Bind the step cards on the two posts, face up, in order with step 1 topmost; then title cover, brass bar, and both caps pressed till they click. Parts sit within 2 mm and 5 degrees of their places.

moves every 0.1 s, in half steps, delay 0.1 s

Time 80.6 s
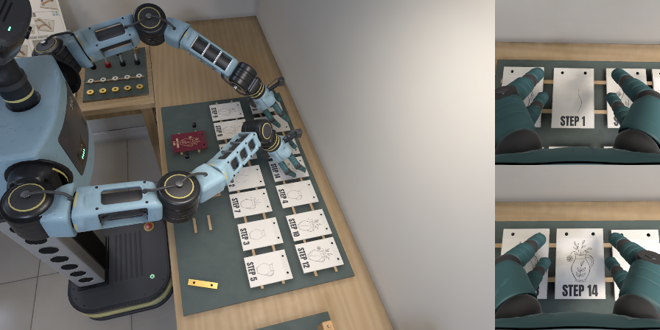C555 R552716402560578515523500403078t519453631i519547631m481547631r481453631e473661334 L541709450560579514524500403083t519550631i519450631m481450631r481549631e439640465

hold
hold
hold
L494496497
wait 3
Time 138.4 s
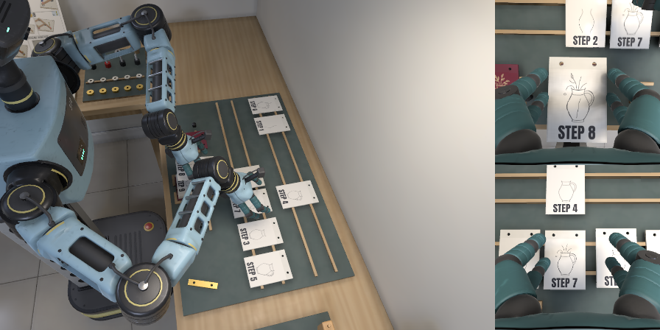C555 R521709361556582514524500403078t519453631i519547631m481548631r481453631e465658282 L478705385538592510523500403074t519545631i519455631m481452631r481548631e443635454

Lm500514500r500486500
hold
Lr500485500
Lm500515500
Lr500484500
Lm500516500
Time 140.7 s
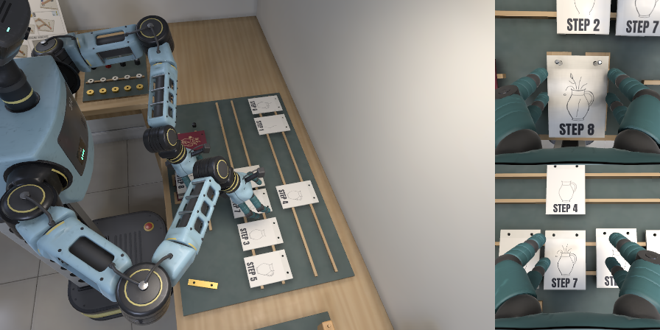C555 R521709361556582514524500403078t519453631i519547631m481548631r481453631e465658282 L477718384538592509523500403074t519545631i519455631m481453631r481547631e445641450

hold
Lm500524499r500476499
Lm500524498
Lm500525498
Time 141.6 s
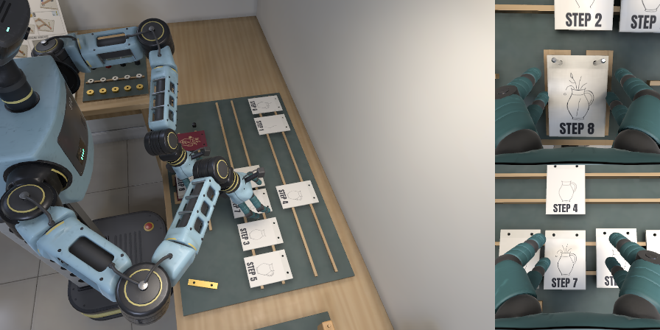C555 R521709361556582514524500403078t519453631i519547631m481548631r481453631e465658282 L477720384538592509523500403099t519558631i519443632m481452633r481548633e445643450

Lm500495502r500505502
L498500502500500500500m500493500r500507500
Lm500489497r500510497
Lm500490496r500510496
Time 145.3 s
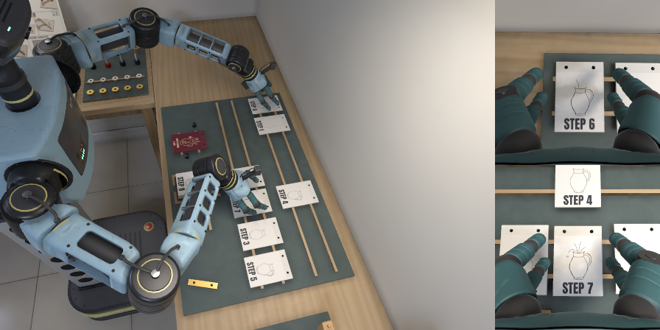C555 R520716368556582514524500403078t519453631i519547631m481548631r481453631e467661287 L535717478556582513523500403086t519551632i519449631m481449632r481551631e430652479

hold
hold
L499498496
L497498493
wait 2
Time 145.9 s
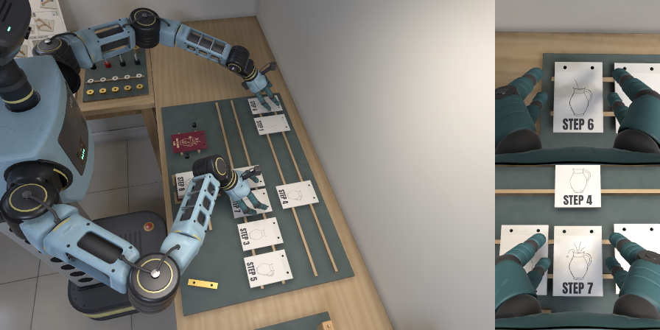C555 R520717368556582514524500403078t519453631i519547631m481548631r481453631e467661287 L535717478556582513523500403086t519551632i519449631m481449632r481551631e430652479

hold
R500508498500502500500e503496505 L498498500
R503518494
R503524494
R503528494
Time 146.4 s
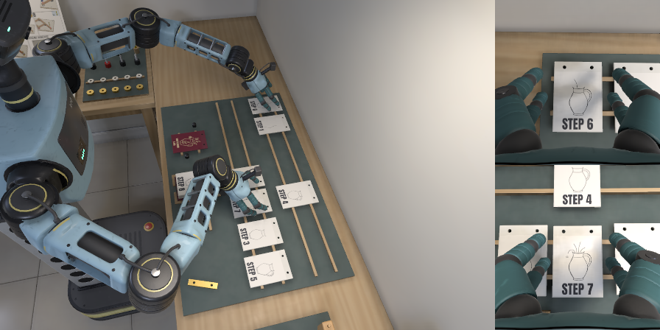C555 R520718368556582513523500403078t519453631i519547631m481548631r481453631e467661288 L535717478556582513523500403086t519551632i519449631m481449632r481551631e430652479

R500528498
R498528498
R498520500
hold
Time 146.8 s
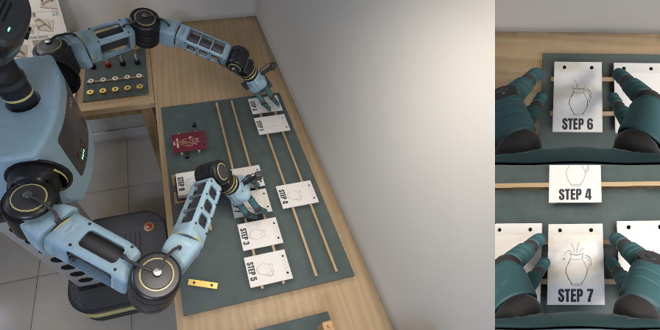C555 R521722367556582514523501403078t519453631i519547631m481548631r481452631e467663288 L535716478556582513523500403086t519551632i519449631m481449632r481551631e430652479

Rm500499500
hold
Rm500497501r500503501
hold
Rt500502500i500497500m500495501r500505501
Rt500506500i500491500m500490500r500510500
Rt500510500i500486500m500484500r500516500
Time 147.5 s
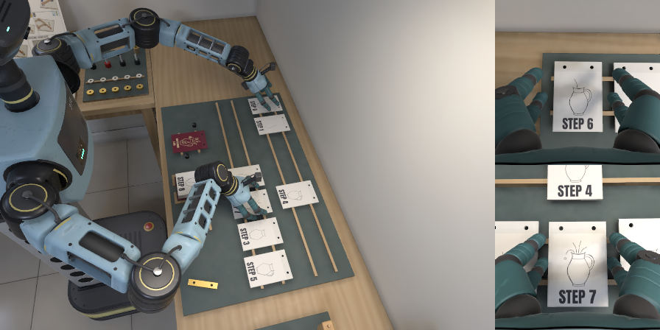C555 R521723367556582513523500403078t519453631i519547631m481549631r481451631e467663288 L535716478556582513523500403086t519551632i519449631m481449632r481551631e430652479

Ri500487500m500483500r500517500
R498492498t500497500i500504500m500496500r500503500
R498472498r500504500
R498442500
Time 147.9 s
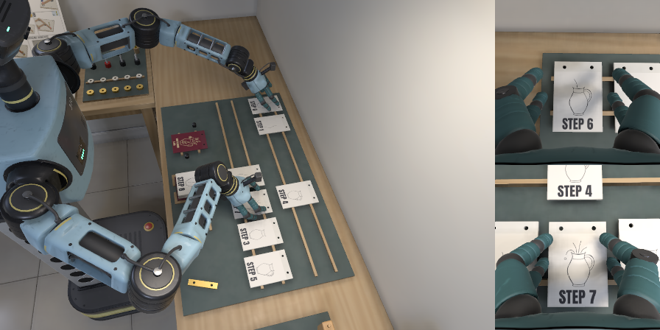C555 R521723367556582513523500403058t519461631i519535631m481548631r481452631e467663288 L535717478556582513523500403086t519551632i519449631m481449632r481551631e430652479

R496410499m500495501r500506501
R481398505500502502500m500494501
R457400515499502506500m500493501r500507501
R426424528498500512500m500492501
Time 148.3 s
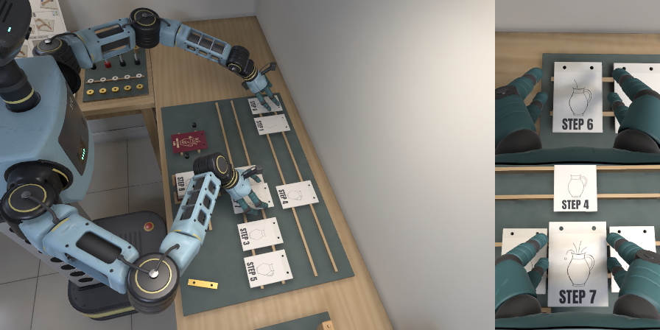C555 R520711367556582513523500403073t519455631i519544631m481549631r481452631e467659287 L535716478556582513523500403086t519551632i519449631m481449632r481551631e430652479

R397456541495500515500m500492500r500508500
R378484548495500517500m500491500
R369500552495500517500r500509500
R367506552495498517500i500501500m500490500e522500559
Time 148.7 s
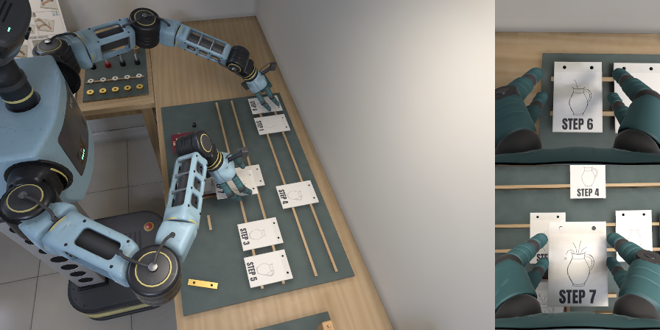C555 R506702373550586512522500403073t519455631i519544631m481548631r481452631e469655290 L535717478556582513523500403086t519551632i519449631m481449632r481551631e430652479

R369508550495498517500r500510500
R385512543497498516500m500490500
R413522532498500512500m500489500r500511500
R446526519499500508500
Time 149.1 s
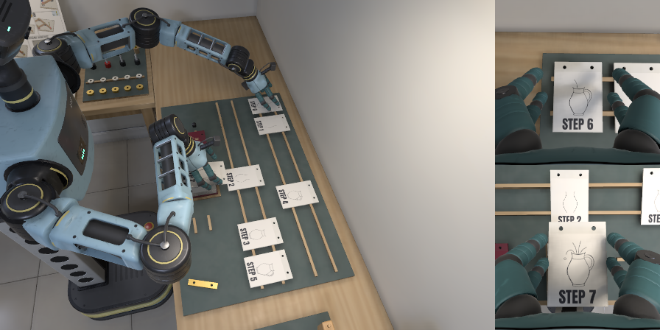C555 R484703381542590510523500403074t519455631i519545631m481548631r481452631e473656300 L535717478556582513523500403086t519551632i519449631m481449632r481551631e430652479

Rm500488501r500512501
R489508502r500513501
hold
Rm500487500r500514500
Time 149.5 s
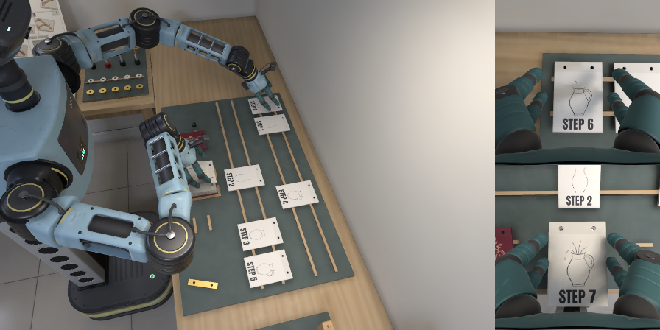C555 R478707384539592509523500403074t519455631i519545631m481548631r481452631e474657304 L535717478556582513523500403086t519551632i519449631m481449632r481551631e430652479

Rm500486500
Rr500514500
R496500499m500485500r500515500 L498506498
R494504499 L498514498
R494520499m500484500 L498520498
R496536499r500516500 L500522500
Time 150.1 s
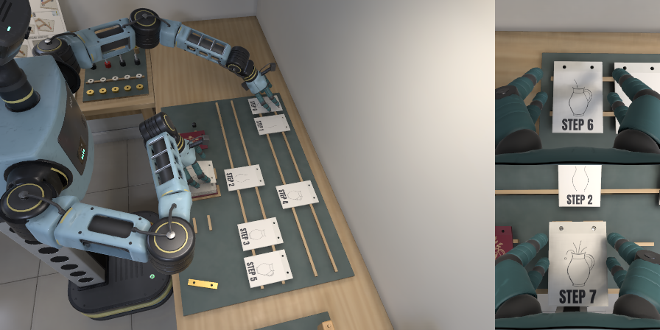C555 R477707384539592509523500403074t519455631i519545631m481548631r481453631e474658304 L535718478556582513523500403086t519551632i519449631m481449632r481551631e430653478

R498548500m500483499 L498522500
R498554498r500517499 L498520500
R496550497m500482499 L498518498
R496542497 L498516498
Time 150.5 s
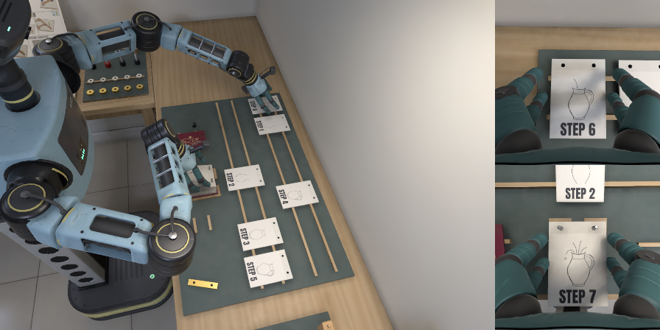C555 R477714384539592509523500403074t519455631i519545631m481548631r481453631e473661305 L535722478556582513523500403086t519551632i519449631m481449632r481551631e431655478

R498526500m500481499r500518499
hold
Rm500481499r500519499
Rm500481499
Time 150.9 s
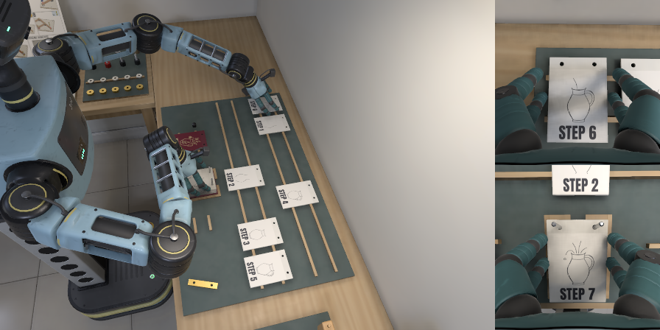C555 R477719384539592509523500403074t519455631i519545631m481547631r481452631e473663305 L535723478556582513523500403086t519551632i519449631m481449631r481551631e431656477

Rm500480500r500520500
hold
Rt500488500i500512500m500492503r500508503 Lt500496500i500504500m500504500r500496500
Rt500482500i500519500m500501505r500498505
Rt500483500m500504505r500495505 Li500504500
Rm500507502r500493502 Lt500496500i500504500m500505500r500495500
Rm500509499r500490499
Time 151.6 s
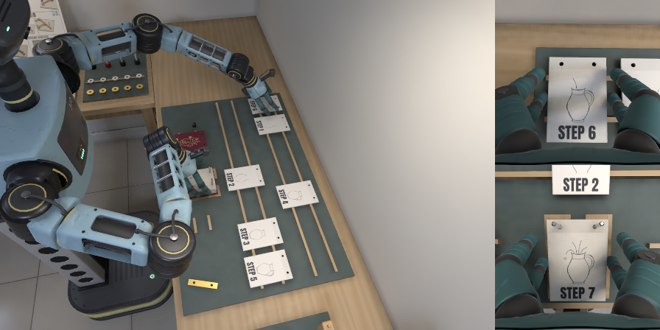C555 R477720384539592509523500403105t519439631i519560632m481550634r481450634e473663305 L535723478556582513523500403080t519548631i519452631m481450631r481550631e431656477

R498500498m500511497r500490497 Lt500501500i500501500m500501500r500499500
Rm500510497r500491497 Lt500498500i500505500m500507501r500494501
Rm500507497r500494497 Lt500494500i500511500m500512501r500488501
Lt500492500i500514500m500515501r500485501
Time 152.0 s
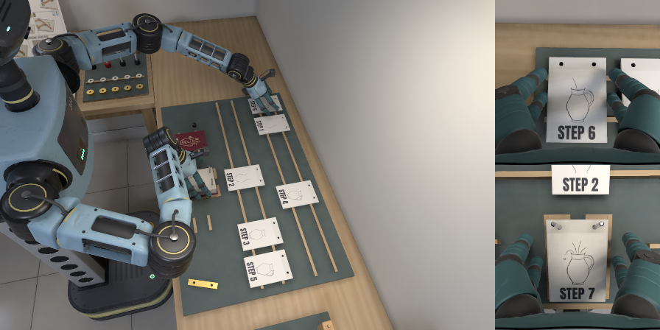C555 R477720384539592509523500403112t519436631i519564631m481560633r481440633e473664304 L535723478556582513523500403076t519546632i519455631m481450631r481549631e431656477

hold
Lt500504500i500492500m500504500r500497500
Li500489500
Lm500505500r500496500
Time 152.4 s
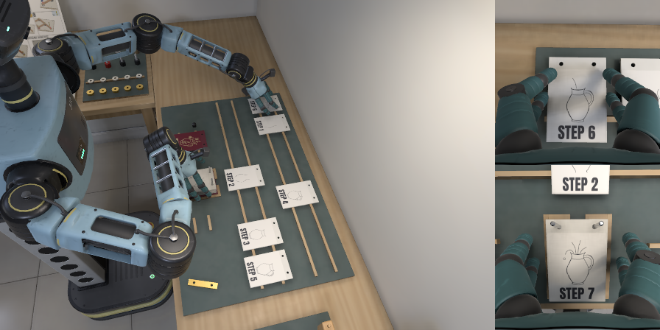C555 R477720384539592509523500403112t519436631i519564631m481564631r481437631e473664304 L535723478556582513523500403058t519540632i519466631m481452631r481548631e431656477

Lm500506500r500495500
Lr500494500
Lm500507500
R498494500t500506500i500495500m500494500r500506500 L496498499r500493500
R498474500t500512500i500489500m500488500r500512500 L496482499m500508500r500492500
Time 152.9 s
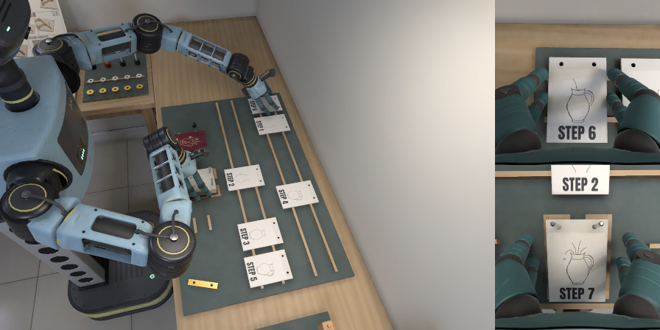C555 R477720384539592509523500403112t519436631i519564631m481564631r481436631e473664304 L535723478556582513523500403073t519545632i519455631m481452631r481548631e431656477

R500450498i500489500m500488500r500512500 L495462495m500509500e497478506
R508422489t500501500i500499500m500498500r500502500 L485438479r500491500e491458515
R519408473t500504501i500493501m500493501r500507501 L473426457m500510500e482450519
R540424444t500501500i500499500m500499500r500501500 L453438429r500490500
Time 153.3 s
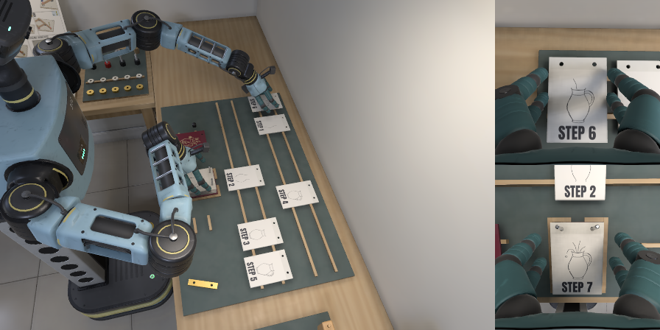C555 R477713384539592509523500403092t519447631i519554632m481553631r481447631e473661304 L535719477556582513523500403074t519545632i519455631m481452631r481548631e430652478

R563452420t500506500i500493500m500492500r500508500 L439456404
R580480400t500507500i500490501m500489501r500511501 L430472388500500502500m500511501r500489501
R588494391501500496500t500500499i500499499m500501499r500499499 L429480384499500504500r500488501
R588500389501500492500 L429482382499500506500m500512501
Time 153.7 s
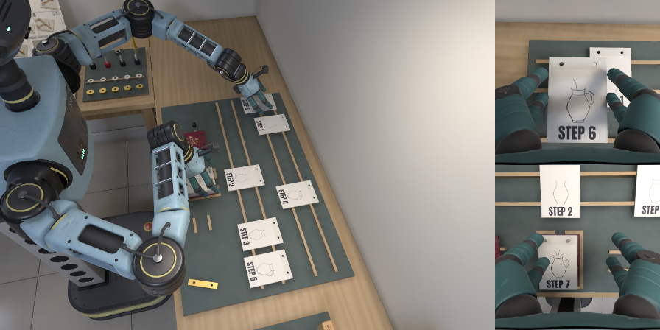C555 R486703372538592510523500403083t519451632i519549632m481547632r481453632e470655291 L526710463556582513523500403074t519545632i519455631m481452631r481548631e426645483

R588504389502500490500m500506499r500494499 L429482384499500508500r500487500
R586508389502500488500t500499500 L427482384496500510500m500513501
R586512389502502488500 L427482384496500511500m500513500r500487500
R586516391502502486500 L429482384496500511500m500514500r500486500
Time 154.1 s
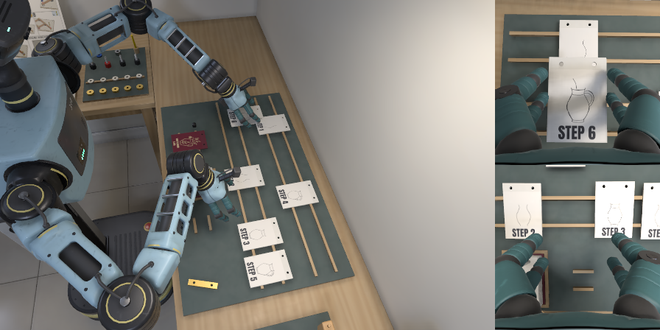C555 R502704354542590511524501403086t519449631i519551631m481550631r481450631e459655274 L514707444553584513523500403074t519545632i519455631m481452631r481548631e426642482

R586520391502500486500 L429484384498500512500m500515500e531478463
R586524391502500486500 L429486384498500512500
R586524391502500486500 L429486384498500510500m500516500r500485500
R581528396502500488500 L427490384496500511500
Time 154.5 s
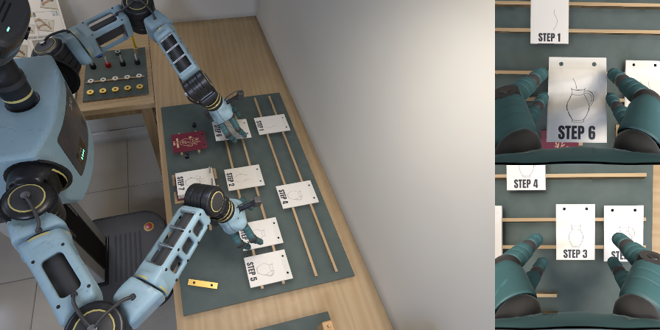C555 R517707336548587513524501403086t519449631i519551631m481551631r481449631e449655264 L503705425548587512523500403074t519545632i519455631m481452631r481547631e430638477

R575530405502500488500 L427494384496500511500r500484500
R555540430502500488500 L426498386496500511500m500517500
R532544457 L428500386498500510500r500483500
R511536484 L430500390498500510500m500518500
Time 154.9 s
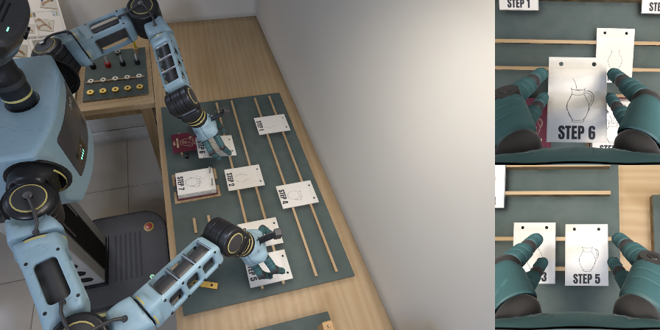C555 R530712319554583514524501403086t519449631i519551631m481551631r481449631e444655261 L491704405543590510524500403074t519545632i519455631m481452631r481547631e437637467

L433502397499502508500m500518500
L447510420497502506500m500519499r500482500
L463520445
L480518472m500520499r500481500
